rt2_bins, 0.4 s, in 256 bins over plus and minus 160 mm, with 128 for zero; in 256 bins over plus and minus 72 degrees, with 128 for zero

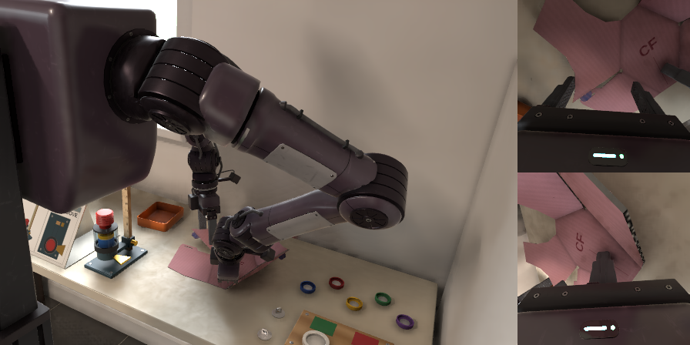R 394 -120 15, 49 26 -83, -73 -40 -55, 0. L 462 -1 53, -5 -14 -99, -62 -77 14, 91. Base. Camera -348 -552 641, 83 42 -38, 48 -87 9

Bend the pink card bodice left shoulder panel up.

0 128 128 128 128 128 128 254 122 122 133 127 127 129 137 128 128 128
